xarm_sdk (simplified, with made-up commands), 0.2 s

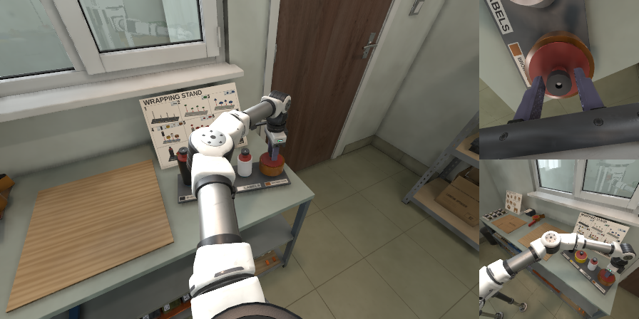R 907 15 106, 0 -1 -100, 92 39 0, 41. Base. Camera 252 17 659, 72 15 -67, 20 -98 0
arm.set_servo_cartesian([907.3, 15.0, 106.2, -179.9, 0.7, 112.7])
arm.set_gripper_position(315)
base.move(0.0, 0.0, 0.0)

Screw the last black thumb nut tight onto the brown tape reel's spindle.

arm.set_servo_cartesian([906.9, 14.4, 107.0, -179.8, 0.8, 142.6])
